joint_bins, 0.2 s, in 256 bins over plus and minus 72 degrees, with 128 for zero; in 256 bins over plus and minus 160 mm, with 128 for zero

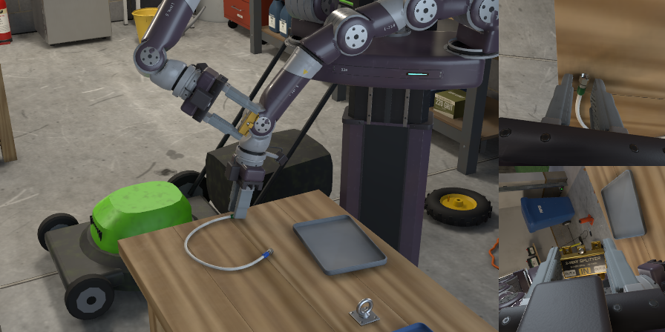R joints 32 54 5 81 -135 -84 114, 467 -257 291, -3 85 -53, 17 -52 -84, 54. L joints -60 87 7 45 -3 27 8, 353 -310 19, 15 -20 -97, 82 57 0, 25. Torso joints 848. Camera 1724 68 818, -87 -22 -43, -24 97 -2

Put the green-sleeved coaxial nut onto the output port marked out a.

128 128 128 128 128 128 128 120 128 128 128 128 129 127 128 68 128
